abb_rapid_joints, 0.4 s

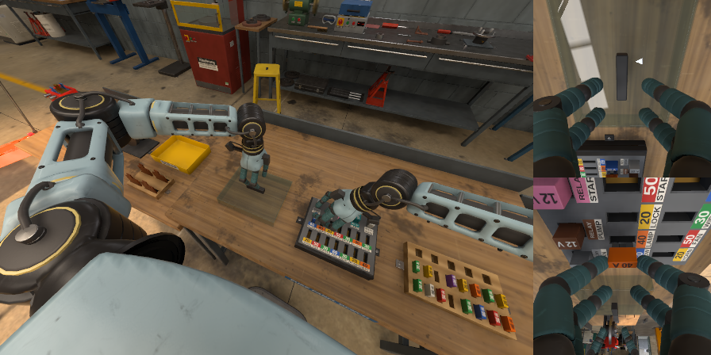R joints 91 34 -109 107 -82 47 64, 417 3 88, -3 45 -89, -100 -6 0, 26, tips 18 -20 132, 19 22 131, -19 17 131, -19 -19 131. L joints 91 63 -100 116 -94 81 57, 424 241 113, 0 0 -100, 100 6 0, 38, tips 19 27 131, 19 -27 131, -19 -27 131, -19 27 131. Torso joints 776. Base. Camera 120 36 589, 54 29 -79, 47 -88 0
T_ROB_R: MoveAbsJ [91.4,34.0,-109.0,107.1,-82.3,47.3,63.7], vmax, fine, tool0;
T_ROB_R: g_MoveTo 25.9;
T_ROB_R: Set_thumb [18.5,-20.5,131.5];
T_ROB_R: Set_index [18.6,21.7,131.1];
T_ROB_R: Set_middle [-18.6,16.9,130.6];
T_ROB_R: Set_ring [-18.6,-19.2,130.7];
T_ROB_L: MoveAbsJ [90.5,62.8,-99.7,116.4,-94.2,81.3,57.4], vmax, fine, tool0;
T_ROB_L: g_MoveTo 38.1;
T_ROB_L: Set_thumb [18.6,27.2,131.1];
T_ROB_L: Set_index [18.6,-27.0,131.3];
T_ROB_L: Set_middle [-18.6,-27.0,131.3];
T_ROB_L: Set_ring [-18.6,27.1,131.3];
Set_torso [775.9];
Set_base [0.0,0.0,0.0];

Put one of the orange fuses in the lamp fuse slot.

T_ROB_R: MoveAbsJ [89.1,33.2,-110.1,105.5,-84.0,45.5,63.0], vmax, fine, tool0;
T_ROB_R: g_MoveTo 24.1;
T_ROB_R: Set_thumb [18.5,-20.4,131.5];
T_ROB_R: Set_index [18.6,20.8,131.1];
T_ROB_R: Set_middle [-18.6,17.3,130.6];
T_ROB_R: Set_ring [-18.6,-19.6,130.7];
T_ROB_L: g_MoveTo 37.9;
T_ROB_L: Set_thumb [18.6,27.0,130.3];
T_ROB_L: Set_index [18.6,-27.3,131.5];
T_ROB_L: Set_middle [-18.6,-27.3,131.5];
T_ROB_L: Set_ring [-18.6,27.4,131.4];
Set_base [0.0,0.1,0.0];
